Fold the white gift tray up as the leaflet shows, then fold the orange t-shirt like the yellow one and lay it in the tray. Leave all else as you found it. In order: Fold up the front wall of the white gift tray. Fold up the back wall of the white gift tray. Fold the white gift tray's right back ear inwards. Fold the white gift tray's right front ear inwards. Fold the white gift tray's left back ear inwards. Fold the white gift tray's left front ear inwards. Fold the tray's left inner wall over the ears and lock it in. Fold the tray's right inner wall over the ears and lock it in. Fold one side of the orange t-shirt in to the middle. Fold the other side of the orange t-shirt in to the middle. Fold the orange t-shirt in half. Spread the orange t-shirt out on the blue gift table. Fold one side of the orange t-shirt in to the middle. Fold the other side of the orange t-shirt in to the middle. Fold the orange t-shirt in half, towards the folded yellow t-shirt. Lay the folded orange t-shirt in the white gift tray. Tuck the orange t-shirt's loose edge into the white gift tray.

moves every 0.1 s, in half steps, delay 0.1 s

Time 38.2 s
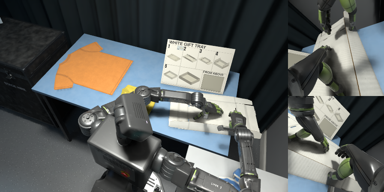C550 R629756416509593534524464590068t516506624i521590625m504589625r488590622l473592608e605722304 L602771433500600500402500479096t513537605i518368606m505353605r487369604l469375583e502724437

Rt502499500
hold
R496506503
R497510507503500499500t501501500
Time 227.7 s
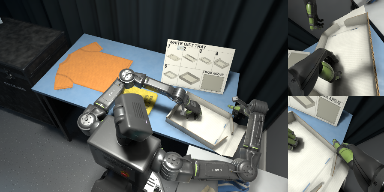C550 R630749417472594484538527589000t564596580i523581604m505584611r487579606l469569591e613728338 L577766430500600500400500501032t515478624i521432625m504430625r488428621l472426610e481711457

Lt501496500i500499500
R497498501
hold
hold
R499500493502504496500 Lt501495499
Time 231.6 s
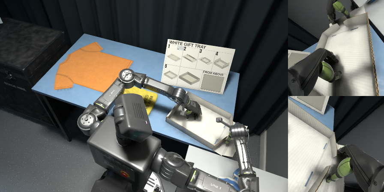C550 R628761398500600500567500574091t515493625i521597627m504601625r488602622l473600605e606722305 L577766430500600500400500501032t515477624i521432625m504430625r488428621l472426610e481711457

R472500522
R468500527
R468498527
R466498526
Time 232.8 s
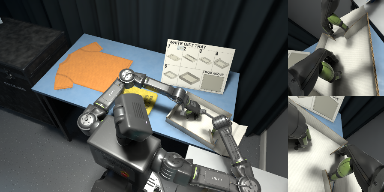C550 R610762411500600500567500574092t515493624i520597627m504601625r488602622l473600605e611728320 L577766430500600500400500501032t515477624i521432625m504430625r488428621l472426610e481711457

Rt500503501i500505499m500499501
R499500502t500508502i500501500m500498500
Rt500509502i500498500m500497500
Rt500507501
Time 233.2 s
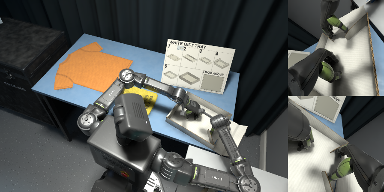C550 R609762412500600500567500574091t515495625i521602626m504600626r488602622l473600605e611728321 L577766430500600500400500501032t515477624i521431625m504430625r488428621l472426610e481711457

hold
hold
Rt500497499m500501500
Rt500494499i500506498m500502500
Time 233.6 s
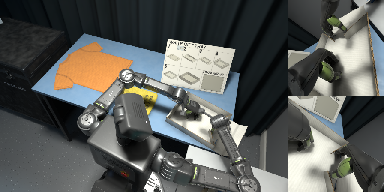C550 R609762412500600500567500574079t515503626i521594627m504598625r488602622l473600605e611728321 L577766430500600500400500501032t515477624i521431625m504430625r488428621l472426610e481711457

R499498502t500494499
Rt501495499
Rt501496499i501506498
Rm500501500
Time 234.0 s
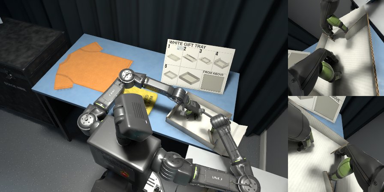C550 R609762412500600500567500574086t515497625i520595627m504600625r488602622l473600605e611728321 L577766430500600500400500501032t515477624i521431625m504430625r488428621l472426610e481711457

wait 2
Rt500499500
hold
Rt500499500
hold
Rt500501500
Rt500502501i500504499m500499500
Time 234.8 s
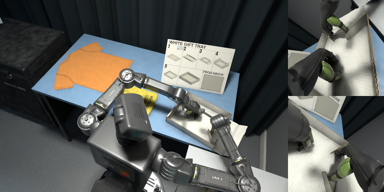C550 R609761412500600500567500574089t515494625i521596627m504601625r488602622l473600605e611728321 L577766430500600500400500501032t515477624i521431625m504430625r488428621l472426610e481711457

hold
hold
hold
Rt500502500
Ri500501500
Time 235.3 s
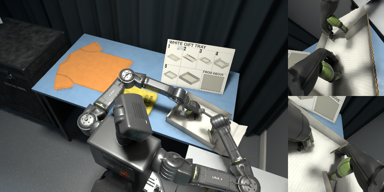C550 R609761412500600500567500574088t515496625i521599626m504600625r488602622l473600605e611728321 L577766430500600500400500501032t515477624i521431625m504430625r488428621l472426610e481711457

hold
Rt501499500
Rt501498500i500502500
Rt501497500
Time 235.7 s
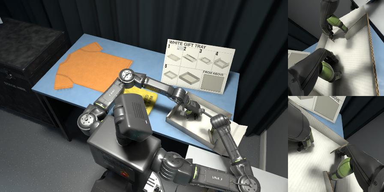C550 R609761412500600500567500574087t515498625i521599626m504600625r488602622l473600605e611728321 L577766430500600500400500501032t515477624i521431625m504430625r488428621l472426610e481711457

Rm500501500
Rt500499500
Rt500503501i501500500m500499500
Rt500506501i500498500m500498500
Rt500507501
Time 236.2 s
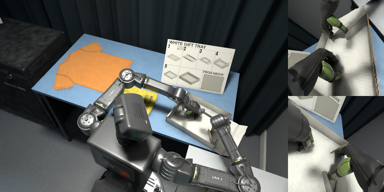C550 R609761412500600500567500574088t515496625i521598626m504601625r488602622l473600605e611728321 L577766430500600500400500501032t515477624i521431625m504430625r488428621l472426610e481711457

hold
Rt501500500i500504499
Rt500496499i501506498m500501500
Rt500494499i501507498
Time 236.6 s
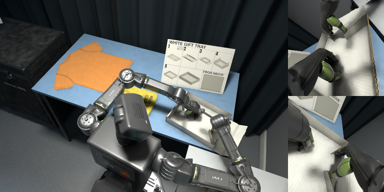C550 R609761412500600500567500574079t515503626i520593628m504599625r488602622l473600605e611728321 L577766430500600500400500501032t515477624i521431625m504430625r488428621l472426610e481711457

Rt500494499
Ri500507498m500501500
Rt500497499
Rt500499500i500505499
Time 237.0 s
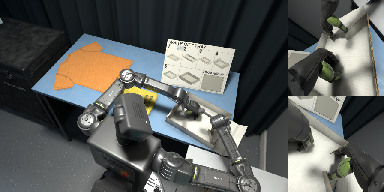C550 R609761412500600500567500574086t515497625i521596627m504600625r488602622l473600605e611728321 L577766430500600500400500501032t515477624i521431625m504430625r488428621l472426610e481711457

Rt500501500
Rt500501500
Rt500502500i500501500
Rt501500500
Rt500498500i500501500
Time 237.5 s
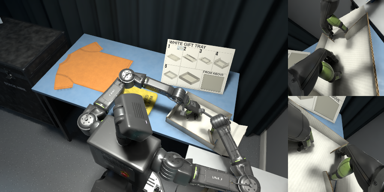C550 R609761412500600500567500574087t515498625i521599626m504600625r488602622l473600605e611728321 L577766430500600500400500501032t515477624i521431625m504430625r488428621l472426610e481711457

hold
Rt500498500
Rt500501500
Rt501502500i500499500m500499500
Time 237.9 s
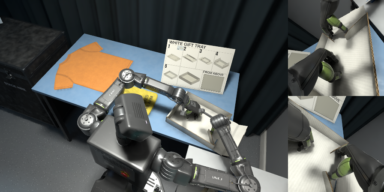C550 R609761412500600500567500574089t514496625i520600626m504600625r488602622l473600605e611728321 L577766430500600500400500501032t515477624i521431625m504430625r488428621l472426610e481711457

Rt501503500
hold
Rt500499500i500501500
Rt500497500m500501500
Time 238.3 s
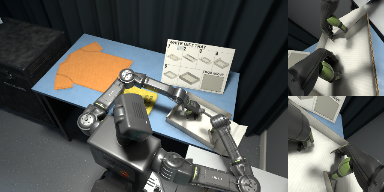C550 R609761412500600500567500574085t515500626i520599626m504600625r488602622l473600605e611728321 L577766430500600500400500501032t515477624i521431625m504430625r488428621l472426610e481711457

Rt500496500i501501500
Ri501501500
Rt500501500i501500500
Rt500506501i500497500m500498500
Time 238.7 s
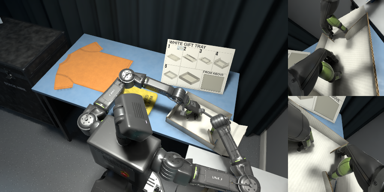C550 R609761412500600500567500574089t515496625i521600626m504600625r488602622l473600605e611728321 L577766430500600500400500501032t515477624i521431625m504430625r488428621l472426610e481711457

Rt500506501
Rt501503500m500499500
Rt501498500i500504499
Rt500496499i500506498m500501500
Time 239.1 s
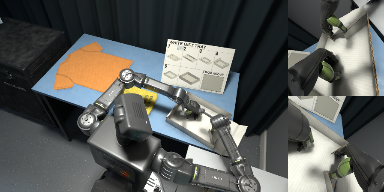C550 R609761412500600500567500574079t515502626i521593628m504599625r488602622l473600605e611728321 L577766430500600500400500501032t515477624i521431625m504430625r488428621l472426610e481711457

Rt500495499i500507498
Rt500496499m500501500
Rt500496499i501506498m500501500
hold
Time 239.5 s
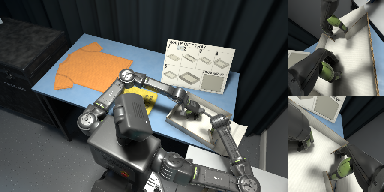C550 R609761412500600500567500574085t515497625i520595627m504600625r488602622l473600605e611728321 L577766430500600500400500501032t515477624i521431625m504430625r488428621l472426610e481711457

Rm500501500
Rt500498500i500506499
hold
hold
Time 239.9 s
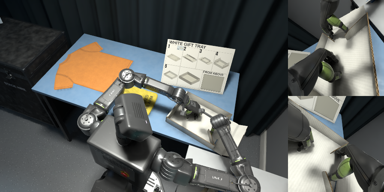C550 R609761412500600500567500574090t514494625i521598626m504601625r488602622l473600605e611728321 L577766430500600500400500501032t515477624i521431625m504430625r488428621l472426610e481711457

Rt501501500i500501500
Rt501502500
hold
Rt500499500
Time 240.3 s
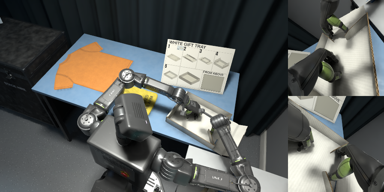C550 R609761412500600500567500574089t515496625i521600626m504601625r488602622l473600605e611728321 L577766430500600500400500501032t515477624i521431625m504430625r488428621l472426610e481711457

Ri500501500
hold
Rt501501500
Rt501504501i500498500m500499500
Rt501505501
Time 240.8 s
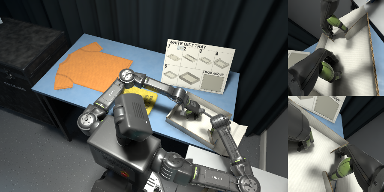C550 R609761412500600500567500574090t514495625i521600626m504601625r488602622l473600605e611728321 L577766430500600500400500501032t515477624i521431625m504430625r488428621l472426610e481711457

Rt500503501
hold
Rt500499500i501505499
Rt501500500i501504499
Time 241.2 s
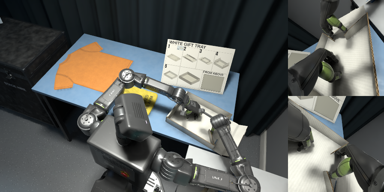C550 R609761412500600500567500574082t515500626i520594628m504600625r488602622l473600605e611728321 L577766430500600500400500501032t515477624i521431625m504430625r488428621l472426610e481711457

Rt500502500m500499500
hold
Rt500499500
Rt500496499i500502499m500501500
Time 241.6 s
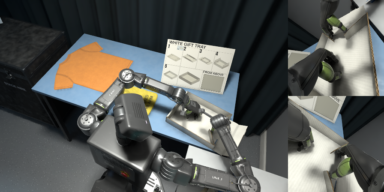C550 R609761412500600500567500574082t515501626i521597627m504599625r488602622l473600605e611728321 L577766430500600500400500501032t515477624i521431625m504430625r488428621l472426610e481711457

Rt500495499i500503499
Rt500496499
Rt500496499m500501500
Ri500502500
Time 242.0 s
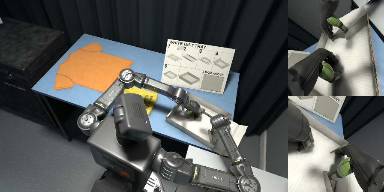C550 R609761412500600500567500574087t514497625i521599626m504600625r488602622l473600605e611728321 L577766430500600500400500501032t515477624i521431625m504430625r488428621l472426610e481711457

hold
Rt501498500
hold
Rt501500500
